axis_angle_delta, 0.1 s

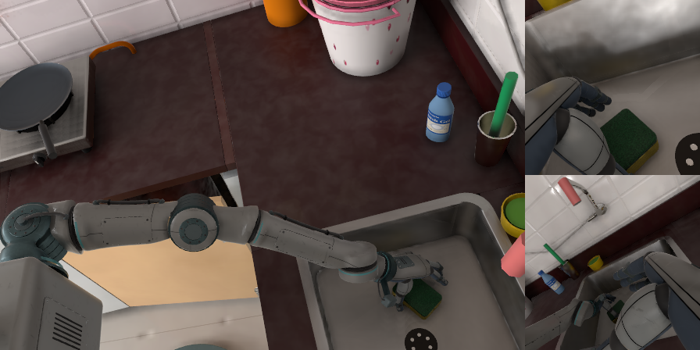R 488 -116 1007, 17 93 -32, 98 -19 -5, 93, tips 15 -10 122, 21 103 119, 4 105 123, -13 105 119, -28 102 98. L 769 107 695, 14 -28 -95, -94 -35 -3, 93, tips 15 10 122, 21 -104 119, 4 -105 123, -12 -105 120, -28 -101 99. Camera 603 -241 1807, -12 56 -82, 97 -11 -21

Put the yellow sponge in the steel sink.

right position: 0.0 0.0 0.0
left position: 0.1 0.0 0.1; thumb: 0.0 0.0 0.0; index: 0.0 0.0 0.0; middle: 0.0 0.0 0.0; ring: 0.0 0.0 0.0; little: 0.0 0.0 0.0
